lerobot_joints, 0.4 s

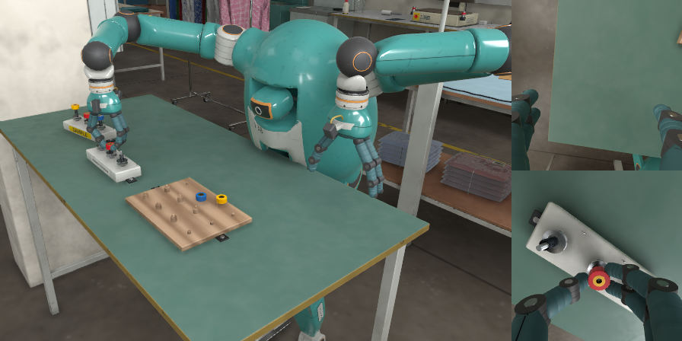R joints 101 77 -78 103 98 -84 -72, 498 -274 69, 0 0 -100, -51 86 0, 16, tips 0 -16 145, 12 17 146, -12 16 146. L joints 86 110 -56 128 -70 87 -48, 352 361 139, 0 0 -100, 0 -100 0, 126, tips 0 75 145, 12 -74 147, -12 -74 147. Torso joints 429. Camera 1068 763 531, -67 -60 -43, -67 74 2
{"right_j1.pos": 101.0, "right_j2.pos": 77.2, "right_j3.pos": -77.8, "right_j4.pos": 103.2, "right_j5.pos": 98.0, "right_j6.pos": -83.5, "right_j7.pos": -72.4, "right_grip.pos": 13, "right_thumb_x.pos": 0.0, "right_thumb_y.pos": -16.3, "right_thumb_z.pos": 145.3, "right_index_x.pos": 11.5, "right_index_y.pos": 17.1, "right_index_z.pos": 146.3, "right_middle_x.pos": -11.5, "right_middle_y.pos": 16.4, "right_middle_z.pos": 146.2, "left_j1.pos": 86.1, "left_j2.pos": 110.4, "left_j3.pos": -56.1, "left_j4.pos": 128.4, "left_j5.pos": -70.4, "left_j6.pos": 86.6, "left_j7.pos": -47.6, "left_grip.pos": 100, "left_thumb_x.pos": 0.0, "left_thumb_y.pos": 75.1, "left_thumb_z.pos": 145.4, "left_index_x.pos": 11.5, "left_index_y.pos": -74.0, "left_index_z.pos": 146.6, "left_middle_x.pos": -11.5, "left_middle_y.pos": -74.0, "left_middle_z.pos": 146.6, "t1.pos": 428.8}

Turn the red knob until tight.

{"right_j1.pos": 102.1, "right_j2.pos": 77.6, "right_j3.pos": -79.4, "right_j4.pos": 103.9, "right_j5.pos": 98.3, "right_j6.pos": -82.7, "right_j7.pos": -20.0, "right_grip.pos": 1, "right_thumb_x.pos": 0.0, "right_thumb_y.pos": -6.6, "right_thumb_z.pos": 142.4, "right_index_x.pos": 11.5, "right_index_y.pos": 9.1, "right_index_z.pos": 144.3, "right_middle_x.pos": -11.5, "right_middle_y.pos": 11.0, "right_middle_z.pos": 144.5, "left_j1.pos": 86.0, "left_j2.pos": 110.3, "left_j3.pos": -56.1, "left_j4.pos": 128.4, "left_j5.pos": -70.4, "left_j6.pos": 86.6, "left_j7.pos": -47.6, "left_grip.pos": 100, "left_thumb_x.pos": 0.0, "left_thumb_y.pos": 75.1, "left_thumb_z.pos": 145.4, "left_index_x.pos": 11.5, "left_index_y.pos": -74.0, "left_index_z.pos": 146.6, "left_middle_x.pos": -11.5, "left_middle_y.pos": -74.0, "left_middle_z.pos": 146.6, "t1.pos": 429.0}
